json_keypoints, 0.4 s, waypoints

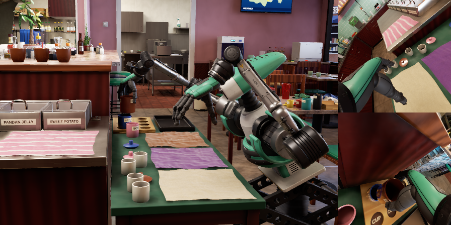R 661 -359 150, 0 2 -100, 71 -70 -1, 63, tips 16 7 125, 24 86 125, 6 85 125, -10 43 56, -22 42 51. L 479 357 195, 0 0 -100, -100 0 0, 96, tips 15 12 123, 21 -106 124, 4 -106 125, -13 -107 122, -28 -104 102. Base. Camera 718 1493 432, -13 -97 -18, -99 13 2
{"right": {"points": [660.7, -361.8, 269.8, 631.3, -329.8, 150.4, 690.5, -388.4, 149.2], "thumb": [15.6, 6.8, 124.7], "index": [23.8, 85.7, 125.2], "middle": [6.2, 84.6, 125.2], "ring": [-9.9, 42.9, 55.6], "little": [-22.0, 42.0, 50.6]}, "left": {"points": [478.7, 357.4, 314.8, 421.3, 357.2, 194.5, 537.3, 357.2, 195.1], "thumb": [15.1, 12.0, 123.1], "index": [21.1, -105.7, 124.2], "middle": [4.0, -106.2, 125.3], "ring": [-12.5, -106.9, 121.5], "little": [-28.1, -104.4, 102.2]}, "base": [0.0, 0.0, 0.000]}

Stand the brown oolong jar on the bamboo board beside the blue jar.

{"right": {"points": [666.4, -429.8, 262.8, 644.7, -401.3, 143.2, 688.7, -454.2, 142.4], "thumb": [17.1, 29.8, 122.7], "index": [22.7, 73.0, 124.4], "middle": [6.2, 74.1, 123.3], "ring": [-10.1, 43.2, 55.5], "little": [-21.3, 41.2, 51.0]}, "left": {"points": [478.8, 357.7, 315.0, 421.4, 357.4, 194.7, 537.4, 357.4, 195.3]}, "base": [0.1, 0.0, 0.000]}
